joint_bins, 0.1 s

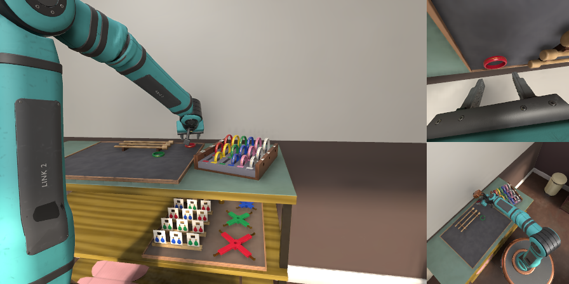R joints 35 4 119 68 29 -89, 705 -327 55, 78 0 -62, 0 100 0, 60. Camera -340 -292 314, 95 -13 -27, -14 -99 -3

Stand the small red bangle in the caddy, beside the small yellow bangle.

128 128 128 128 128 128 140
